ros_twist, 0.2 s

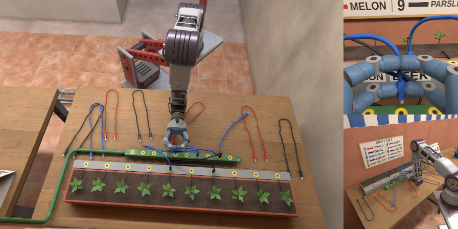R 629 -487 100, 64 -77 1, -77 -64 0, 0, tips 19 -6 129, 18 4 129, -18 11 129, -18 -12 129. Base. Camera 810 -716 939, -33 36 -87, 72 69 1

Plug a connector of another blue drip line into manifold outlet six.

twist: {linear: {x: -0.007, y: 0.013, z: -0.053}, angular: {x: 0.10, y: 0.03, z: 0.00}}
gripper: {position: 0.000}
thumb: {thumb_x: 0.000, thumb_y: 0.000, thumb_z: 0.000}
index: {index_x: 0.000, index_y: 0.000, index_z: 0.000}
middle: {middle_x: 0.000, middle_y: 0.000, middle_z: 0.000}
ring: {ring_x: 0.000, ring_y: 0.000, ring_z: 0.000}
cmd_vel: {linear: {x: 0.000, y: 0.000}, angular: {z: 0.00}}
